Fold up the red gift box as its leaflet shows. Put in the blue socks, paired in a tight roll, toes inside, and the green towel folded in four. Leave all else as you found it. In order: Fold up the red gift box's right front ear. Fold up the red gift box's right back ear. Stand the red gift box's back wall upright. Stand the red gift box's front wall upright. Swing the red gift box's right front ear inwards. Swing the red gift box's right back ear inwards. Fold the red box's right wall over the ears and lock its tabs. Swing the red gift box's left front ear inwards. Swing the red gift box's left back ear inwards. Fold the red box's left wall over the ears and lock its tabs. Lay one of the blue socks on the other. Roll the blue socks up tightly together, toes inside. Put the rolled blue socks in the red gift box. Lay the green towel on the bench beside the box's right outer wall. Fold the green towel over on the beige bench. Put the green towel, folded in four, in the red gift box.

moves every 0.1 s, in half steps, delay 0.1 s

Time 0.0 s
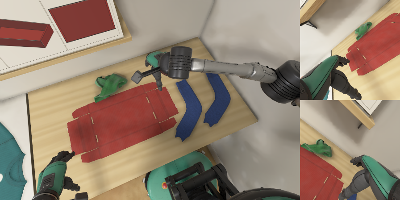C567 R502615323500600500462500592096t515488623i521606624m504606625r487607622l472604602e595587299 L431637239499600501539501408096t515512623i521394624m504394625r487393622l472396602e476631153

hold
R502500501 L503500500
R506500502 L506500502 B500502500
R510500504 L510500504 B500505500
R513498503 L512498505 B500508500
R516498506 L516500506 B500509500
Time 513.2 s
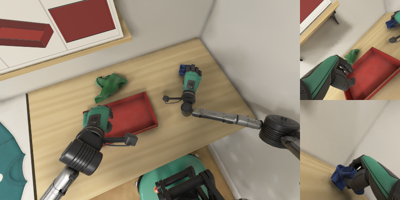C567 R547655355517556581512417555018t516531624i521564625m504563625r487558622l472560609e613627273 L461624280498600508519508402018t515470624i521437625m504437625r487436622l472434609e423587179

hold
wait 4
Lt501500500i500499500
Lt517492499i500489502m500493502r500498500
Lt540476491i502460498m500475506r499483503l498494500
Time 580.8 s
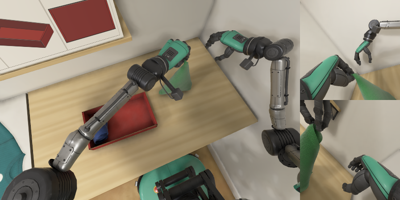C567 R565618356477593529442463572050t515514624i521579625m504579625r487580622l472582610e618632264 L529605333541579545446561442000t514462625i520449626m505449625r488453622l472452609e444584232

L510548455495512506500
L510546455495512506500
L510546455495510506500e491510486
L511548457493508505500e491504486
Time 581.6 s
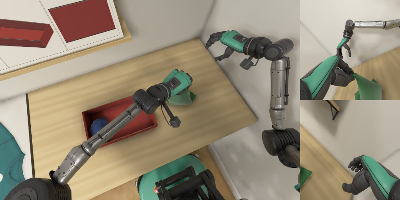C567 R565618356477593529442463572050t515514624i521579625m504579625r487580622l472582610e618632264 L533625315540585534434552445000t515462625i520449626m505450625r488453622l472452609e440589226

L510548458495502506500
L508548457493500508500
L510548455493500508500
L511546457493498508500
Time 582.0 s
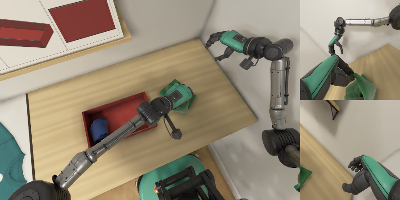C567 R565618356477593529442463572050t515514624i521579625m504579625r487580622l472582610e618632264 L535635307536588529431547444000t515462625i520449626m505450625r488453622l472452609e439593224

L510546458495496506500
L509536465496496505500
L507526474496498505500
L503512487
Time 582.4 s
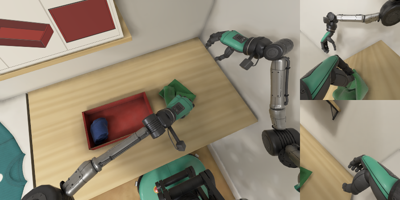C567 R565618356477593529442463572050t515514624i521579625m504579625r487580622l472582610e618632264 L537644298532591527431542441000t515462625i520449626m505450625r488453622l472452609e439600220

hold
hold
hold
hold
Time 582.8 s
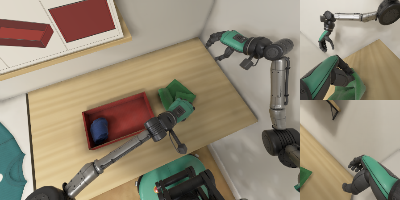C567 R565618356477593529442463572050t515514624i521579625m504579625r487580622l472582610e618632264 L537646297531592526431540440000t515462625i520449626m505450625r488453622l472452609e439601219

hold
hold
hold
hold
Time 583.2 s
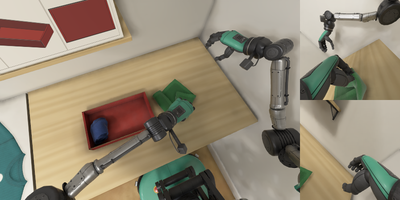C567 R565618356477593529442463572050t515514624i521579625m504579625r487580622l472582610e618632264 L537646297531592526431540440000t515462625i520449626m505450625r488453622l472452609e439601219

hold
L500506497500498500500
L501512493499498502500
L501520490497498503500
